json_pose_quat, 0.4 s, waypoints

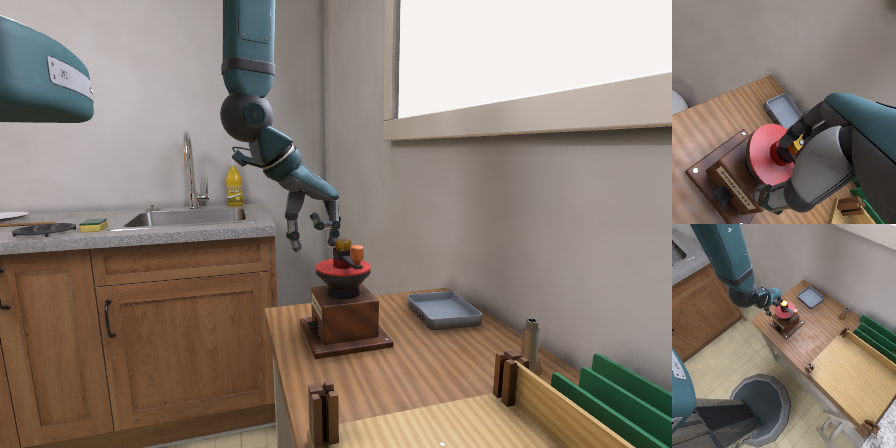R 474 70 1030, 0 0 -100, 99 13 0, 33, tips 15 13 124, 16 79 125, 6 43 74. Base. Camera 271 -562 1189, 35 92 -19, 93 -36 -1
{"arm": {"position": [0.474, 0.070, 1.030], "rotation": [0.000, 0.660, 0.751, 0.000], "gripper": 0.033, "thumb": [0.015, 0.013, 0.124], "index": [0.016, 0.079, 0.125], "middle": [0.006, 0.043, 0.074]}, "base": [0.000, 0.000, 0.000]}

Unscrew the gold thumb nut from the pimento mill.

{"arm": {"position": [0.463, 0.054, 1.030], "rotation": [0.001, 0.673, 0.740, 0.001], "index": [0.015, 0.079, 0.125], "middle": [0.007, 0.043, 0.073]}}
